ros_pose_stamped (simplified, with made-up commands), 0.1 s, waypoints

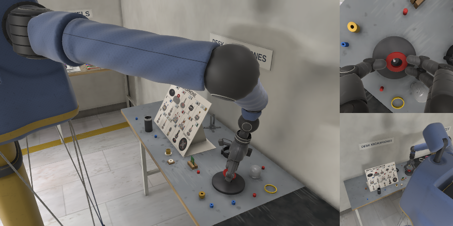R 644 -500 50, -10 17 -98, 83 56 1, 45, tips 0 -35 159, 15 32 160, -15 33 160. Base. Camera -54 -1106 797, 49 74 -45, 82 -57 -3
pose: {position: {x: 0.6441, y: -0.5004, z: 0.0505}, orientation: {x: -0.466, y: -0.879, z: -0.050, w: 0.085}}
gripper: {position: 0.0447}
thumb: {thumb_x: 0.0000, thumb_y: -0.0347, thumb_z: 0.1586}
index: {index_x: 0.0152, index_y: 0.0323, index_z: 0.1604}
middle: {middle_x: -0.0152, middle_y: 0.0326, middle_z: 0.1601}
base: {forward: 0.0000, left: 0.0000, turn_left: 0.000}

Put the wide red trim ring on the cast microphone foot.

pose: {position: {x: 0.6428, y: -0.5021, z: 0.0470}, orientation: {x: -0.466, y: -0.880, z: -0.049, w: 0.080}}
gripper: {position: 0.0298}
thumb: {thumb_x: 0.0000, thumb_y: -0.0302, thumb_z: 0.1567}
index: {index_x: 0.0152, index_y: 0.0282, index_z: 0.1591}
middle: {middle_x: -0.0152, middle_y: 0.0291, middle_z: 0.1591}
base: {forward: 0.0001, left: 0.0010, turn_left: 0.001}
